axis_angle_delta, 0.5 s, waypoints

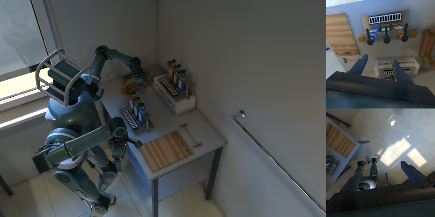R 362 -317 518, 0 0 -100, 0 -100 0, 110. L 331 384 292, 17 4 -98, -28 96 0, 70. Base. Camera 612 -1075 1640, -7 69 -72, 99 11 1

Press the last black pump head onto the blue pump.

done
